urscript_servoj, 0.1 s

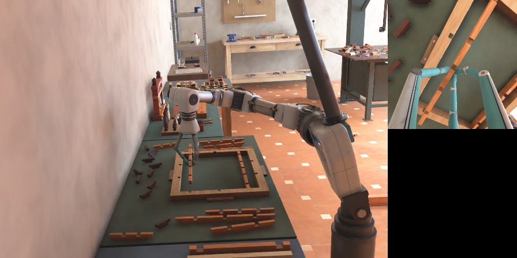R joints 118 50 -83 93 -87 105 42, 620 -228 60, 1 -5 -100, -100 -2 -1, 5, tips 0 -13 198, 4 6 196, -4 6 196. Torso joints 125. Base. Camera 548 1380 710, 3 -96 -29, -100 -1 -6
servoj([2.0589, 0.8662, -1.4535, 1.6213, -1.5127, 1.8279, 0.7384])
rq_move(247)
set_thumb([0.000, -0.013, 0.198])
set_index([0.004, 0.006, 0.196])
set_middle([-0.004, 0.006, 0.196])
set_torso([0.125])
set_base([0.000, 0.000, 0.0000])

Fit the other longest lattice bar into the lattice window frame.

servoj([2.0450, 0.8627, -1.4552, 1.6325, -1.5199, 1.8094, 0.7702])
rq_move(214)
set_thumb([0.000, 0.013, 0.187])
set_index([-0.021, -0.012, 0.181])
set_middle([0.021, -0.012, 0.182])
set_base([0.000, 0.000, 0.0002])
